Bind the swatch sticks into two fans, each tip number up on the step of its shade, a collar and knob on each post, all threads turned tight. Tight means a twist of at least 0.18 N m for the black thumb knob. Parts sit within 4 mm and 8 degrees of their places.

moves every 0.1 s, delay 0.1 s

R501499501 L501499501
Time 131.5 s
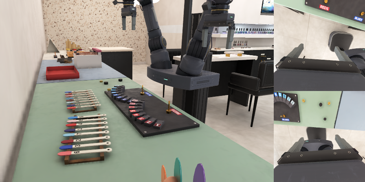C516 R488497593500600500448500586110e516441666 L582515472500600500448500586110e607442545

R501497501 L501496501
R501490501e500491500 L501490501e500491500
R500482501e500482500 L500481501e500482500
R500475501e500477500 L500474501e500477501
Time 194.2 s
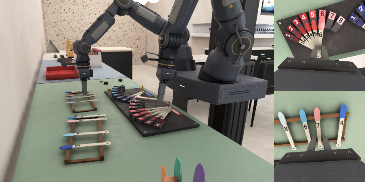C516 R435577508500600500467500594024e482465543 L525565450488599499496500600012e555435427

L502503500
L502501501500500500500
hold
hold
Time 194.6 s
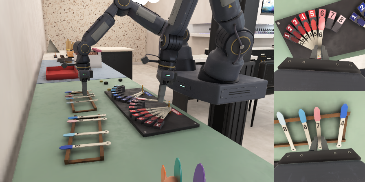C516 R435577508500600500467500594012e482466543 L525566450487599499496500600012e554436428

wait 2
L501502500
L501504500
L501506500
R501498500 L501507500500500498500
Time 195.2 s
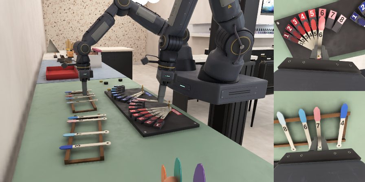C516 R435577508500600500467500594012e482466543 L525567450487599500496500600012e553436429

R501492500 L500508500500500495500
R502483500 L500508500500500492500
R508471501500501501500 L501506500500500492500
R517465502500502501500 L501504500501500494512
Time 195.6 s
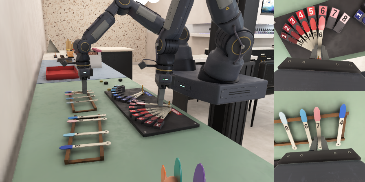C516 R436574508500600500467500594012e483464543 L525570450494600499496500600012e548440426

R531469503500504501500 L501503500
R543478503500505501500 L501502500500500499500
R551489502500506501500
R554496500500506501500 L500498501
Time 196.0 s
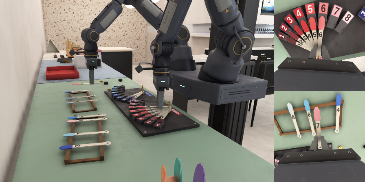C516 R447562508498600500471500596012e493450546 L525572450500600500496500600024e546443424

R555499496499507501500 L500490500
R552500493499507501500 L500482500
R551500490500507501500 L499478498
R548499487500506501500 L494479495
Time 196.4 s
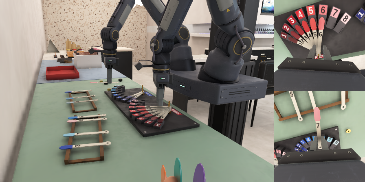C516 R470561507496600499481500598012e503440544 L524568450500600500496500600024e550441422

R546499483500507501500 L483487489500498500500
R544499480500507501500 L473495482
R542500476500507502500e520493473 L463500475500497500500
R540500473500507502500e521495471 L457500471500496500500
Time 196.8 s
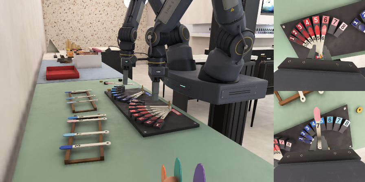C516 R489561500494600499491500600012e512435534 L518562445500600500494500600024e554440418

R538500470500507501500 L454500470500496500500
R536499467500507501500 L453499469500496500500
R533499464499507501500 L453499469499496501500e483522487
R531499461499507502500 L453500470499497501500
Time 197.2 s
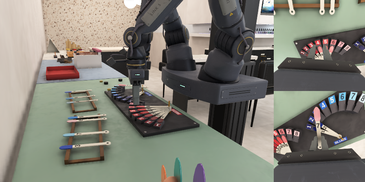C516 R507561485491600501503500600012e525433518 L496562431501600500488500599024e547450411

R530500457500507502500 L453503469500497501500
R528500454500506502500 L455508470500496501500
R525500454500506501500 L461515475
R521500455500506501500 L469521481499497500500
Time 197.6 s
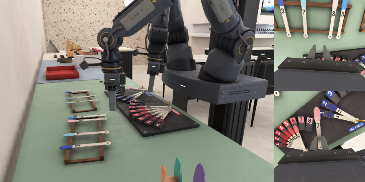C516 R518561469489599502511500599012e533436507 L478564419500600501484499599024e540459409

R515502464500505501500 L481519488
R511504474 L490514494
R506504487499501500500
R502502495 L500501501
